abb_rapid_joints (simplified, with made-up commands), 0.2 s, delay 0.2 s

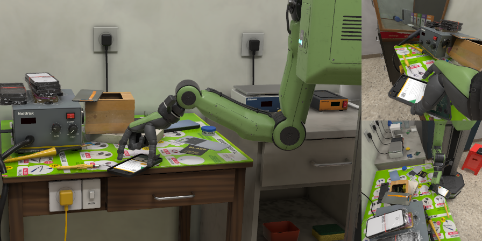R joints 2 4 114 -72 41, 515 -164 23, 21 34 -92, 85 -53 0, 55, tips 14 -1 124, 14 93 126, 7 45 63, -10 43 56. Torso joints 598. Camera 461 1363 527, -4 -97 -25, -100 3 3
MoveAbsJ [1.6,3.6,113.5,-72.5,40.9], v10, fine, tool0;
g_MoveTo 54.7;
Set_thumb [14.3,-0.6,124.1];
Set_index [14.4,93.4,125.6];
Set_middle [6.5,44.7,63.1];
Set_ring [-9.8,43.4,55.7];
Set_torso [597.5];

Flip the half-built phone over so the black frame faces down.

MoveAbsJ [2.1,3.7,114.8,-74.3,40.9], v40, fine, tool0;
g_MoveTo 54.2;
Set_thumb [15.3,-0.6,124.1];
Set_index [14.5,93.6,125.6];
Set_middle [6.5,43.5,73.3];
Set_ring [-9.8,40.9,63.9];
